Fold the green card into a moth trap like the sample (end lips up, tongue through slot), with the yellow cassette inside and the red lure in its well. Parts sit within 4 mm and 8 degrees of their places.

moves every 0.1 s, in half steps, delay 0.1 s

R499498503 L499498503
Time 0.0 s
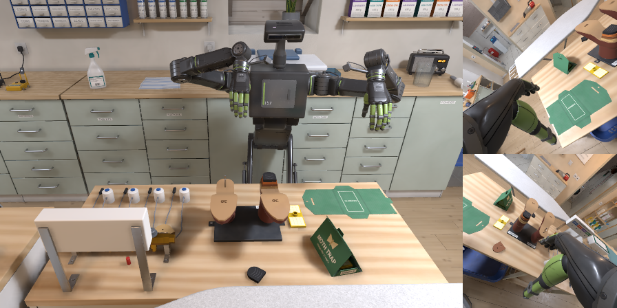C530 R508618549500600501494501400096t515488623i521606624m504606625r487607622l472604602e441594599 L622619522500600500505500600096t515512623i521394624m504394625r487393622l472396602e669613589

B502497496
B507490487
B513479474
B519469462
B524460451
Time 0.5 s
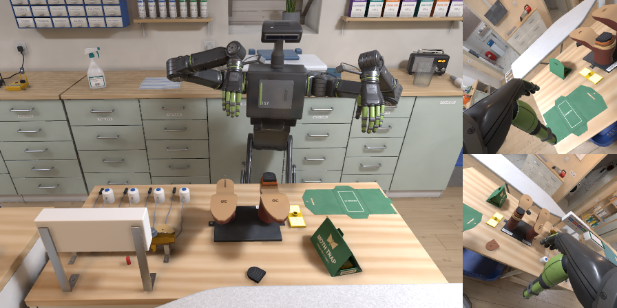C530 R493618549499600501487501401096t515488623i521606624m504606625r487607622l472604602e429594603 L605619513499600500512500599096t515512623i521394624m504394625r487393622l472396602e655613576

B527453443
B529447437
B531445433
B531444432
B530446434
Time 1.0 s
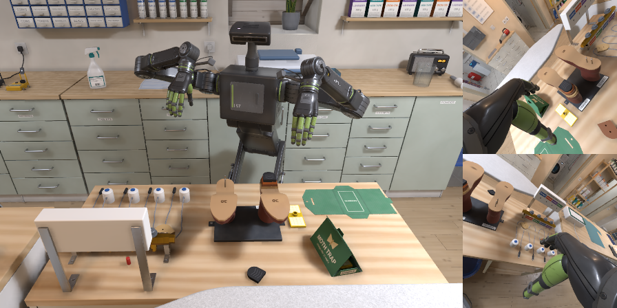C530 R444618552500600501466501406096t515488623i521606624m504606625r487607622l472604602e398594617 L545619494500600500534500594096t515512623i521394624m504394625r487393622l472396602e616613548

B529450438
B526456445
B522462454
B517471464
B511481476
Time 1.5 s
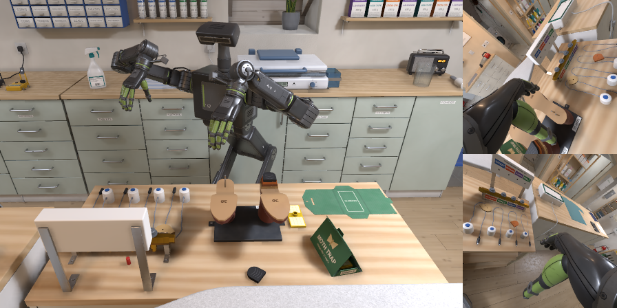C530 R396618567501600501446501416096t515488623i521606624m504606625r487607622l472604602e363593644 L482619488501600500554499584096t515512623i521394624m504394625r487393622l472396602e557613524

B505492489
B505498494
B513497487
B524492475
B534487464
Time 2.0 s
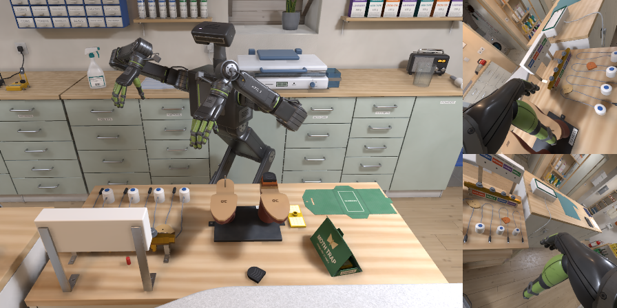C530 R391617570499600500442500419096t515488623i521606624m504606625r487607622l472604602e359593646 L473618487499600500557500582096t515512623i521394624m504394625r487393622l472396602e549613520

B542483455
B548481448
B552479444
B553479443
B553479442
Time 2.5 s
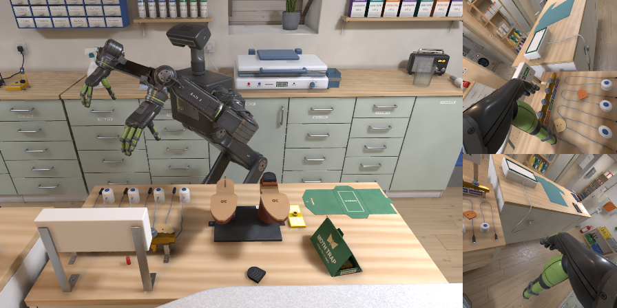C530 R355618574501600501428501431096t515488623i521606624m504606625r487607622l472604602e342594655 L420619477500600500572500570096t515512623i521394624m504394625r487393622l472396602e506613497

B550480445
B546482450
B539485458
B531488466
B521492477
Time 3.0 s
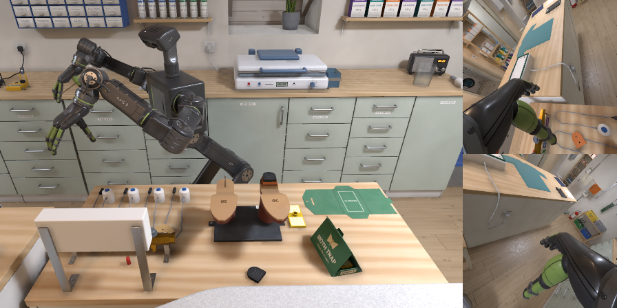C530 R320618586501600501415501447096t515488623i521606624m504606625r487607622l472604602e323594670 L365619478501600500584499554096t515512623i521394624m504394625r487393622l472396602e448613479

B511496488
hold
hold
hold
hold
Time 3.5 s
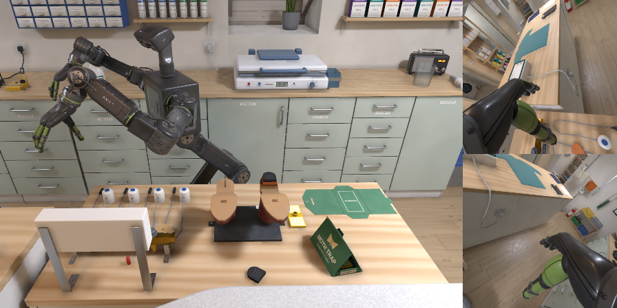C530 R319618588500600500414500449096t515488623i521606624m504606625r487607622l472604602e321593672 L361618479500600500585500552096t515512623i521394624m504394625r487393622l472396602e442613478

hold
hold
hold
hold
hold
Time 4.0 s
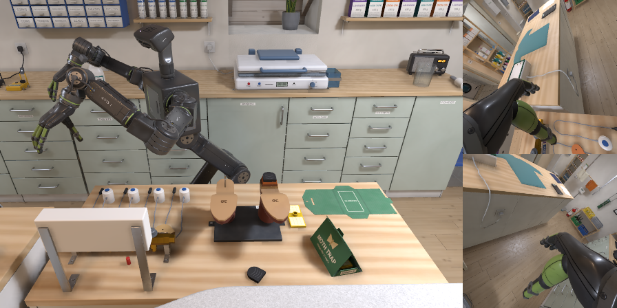C530 R318618588501600501414501449096t515488623i521606624m504606625r487607622l472604602e321594671 L360619479500600500585500552096t515512623i521394624m504394625r487393622l472396602e442613478

L504500500t500499500i500501500m500501500r500501500l500501500
L524510489496502501500t500489501i500512501m500512500r500512500l500509505
L546520474492504501500t500488501i500514501r500512500l500508504
L565528463488506502500t500486501i500513500m500512500r500512500
L576534457486508503500t500487500i500512500m500512500r500512500l501511503
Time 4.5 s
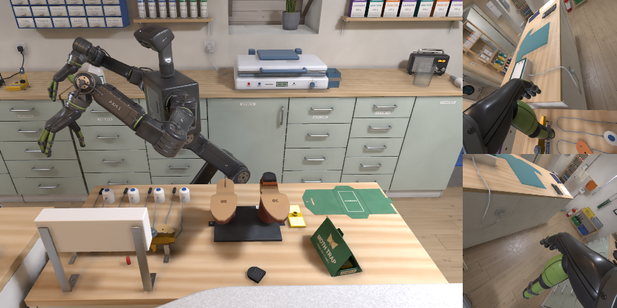C530 R318618588501600501414501449096t515488623i521606624m504606625r487607622l472604602e321594671 L368623474499600495587503550077t515500624i521409625m504406625r488406622l472406607e453617478

L580536456486510503500t500488500i500512500m500512500r500512500l500513502
L580536456488508502500t500488500i500512500m500512500r500512500l500512501
L578536456488508502500t500489500i500512500m500512500r500512500l500508499
L578536456486508503500t500490500i500512500m500512500r500512500l500508499
L578536458486508503500t500491500i500505500m500511500r500511500l500509500
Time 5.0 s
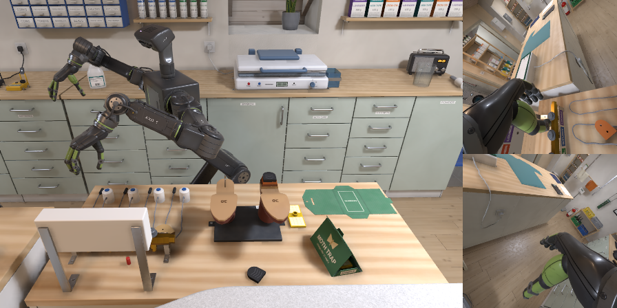C530 R318618588501600501414501449096t515488623i521606624m504606625r487607622l472604602e321594671 L388633461496599484590511542043t515483625i521426625m504423625r488423622l473422609e477620483

L580536457486508503500t500492500i500505500m500505500r500505500l500505500
L580536456486508503500t500497500m500504500r500504500l500504500e583488557
L576538457486508503500t500501500i500501500m500501500
L569542457486508503500t500496499i500503499m500503499
L559546459485508501500t500499500i500501500m500501500
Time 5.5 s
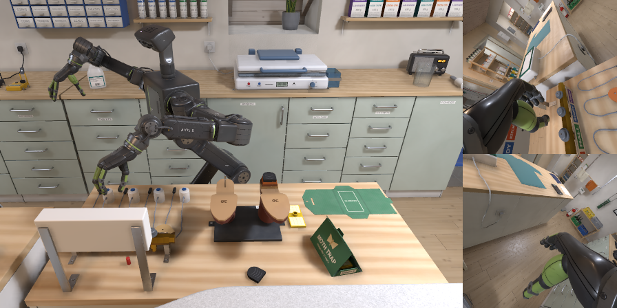C530 R318618588501600501414501449096t515488623i521606624m504606625r487607622l472604602e321594671 L411645447491595470593519532028t515476624i521432625m504432625r488432622l473430609e505616500

L543548461485508501500t500495499i500503500m500501500
L530550465485508501500t500492498i500504499m500502499
L519550472487506500500t499500500i500499500m500499500
L510546475489506500500t500503501m500499500
L506546476489506500500
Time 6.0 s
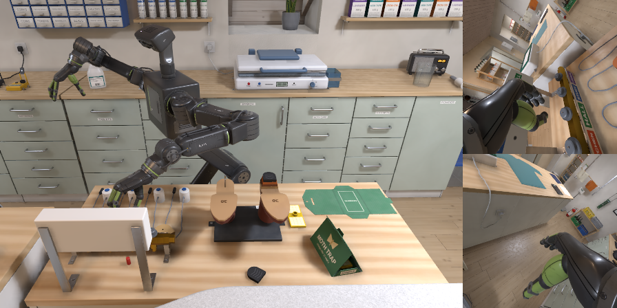C530 R318618588501600501414501449096t515488623i521606624m504606625r487607622l472604602e321594671 L419658438488591460594523524021t515470623i521435625m504433625r488432622l473430609e509615504

L504546477489506500500
L503544480489504500500
L502536482490504502500
L503520490
hold
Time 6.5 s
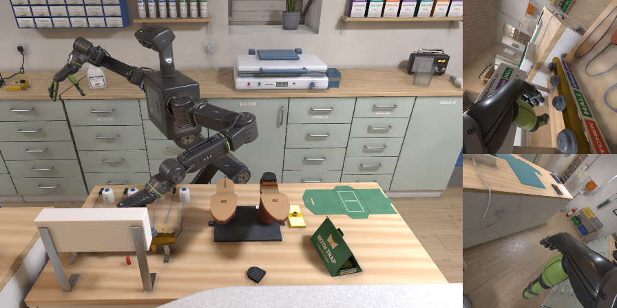C530 R318618588501600501414501449096t515488623i521606624m504606625r487607622l472604602e321594671 L420670431485587452595525517026t515474624i521433625m504433625r488432622l473430609e507616502

L499498503
hold
hold
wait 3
L500494504
hold
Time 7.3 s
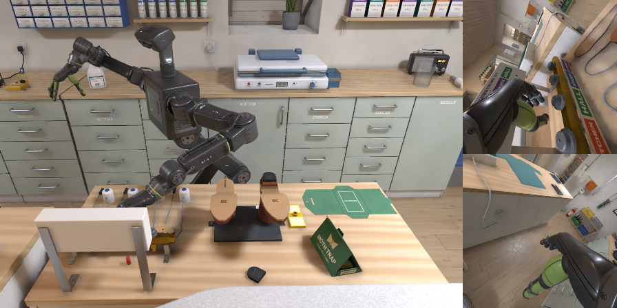C530 R318618588501600501414501449096t515488623i521606624m504606625r487607622l472604602e321594671 L420670431485587452595525517026t515474624i521433625m504433625r488432622l473430609e507616503

L499496503
hold
hold
L494512496499500498500
L491526486499502496500
L490536480500502494500
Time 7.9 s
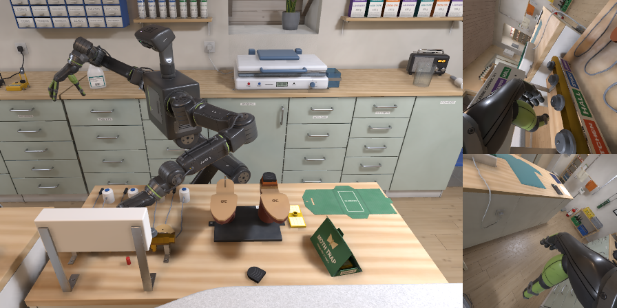C530 R318618588500600501414501449096t515488623i521606624m504606625r487607622l472604602e321594671 L419672430486587452596524516026t515474624i521433625m504433625r488432622l473430609e505617501

L490540478502504495500
L492544479506504498500
L495542481508504499500
L498538484512504498500
L498534488516504498500
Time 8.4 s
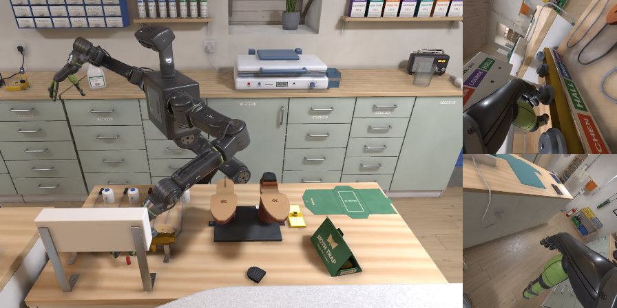C530 R318618588500600501414501449096t515488623i521606624m504606625r487607622l472604602e321594671 L417685424487590459597520515026t515474624i521433625m504433625r488432622l473430609e498621494

L499530492520504501500
L500524496520504501500
L500516500520504501500
L501510504522504502500
L500506506522504502500
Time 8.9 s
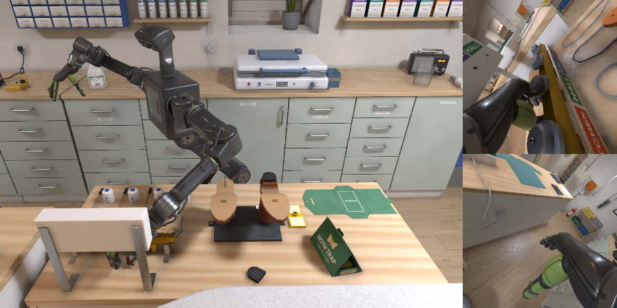C530 R318618588501600501414501449096t515488623i521606624m504606625r487607622l472604602e321594671 L417692424485596478597518514026t515474624i521433625m504433625r488432622l473430609e491623490

L501502508520502503500
L501500508516502503500
L503500508513502501500
L501498508511502500500
L500498506509500501500
